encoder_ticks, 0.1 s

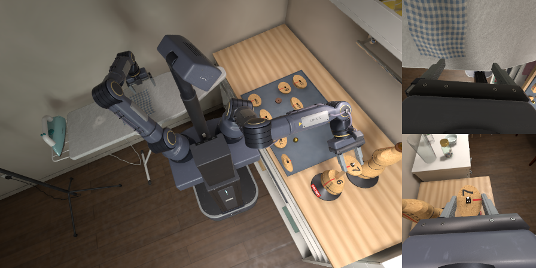R joints 22 -53 -69 101 -99 82 -83, -362 -485 343, -76 -2 -64, -2 100 0, 56. L joints -16 17 -10 96 -18 70 13, 442 222 302, 0 0 -100, 0 -100 0, 110. Torso joints 526. Base. Camera -507 -2 1260, 48 1 -87, -31 -93 -19
2303,1446,1264,3200,918,2979,1102,56,1870,2241,1937,3141,1841,2849,2195,110,526,0,0,2048

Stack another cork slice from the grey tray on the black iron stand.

2269,1418,1211,3238,868,2966,1161,50,1870,2241,1937,3141,1841,2850,2195,110,526,0,0,2048
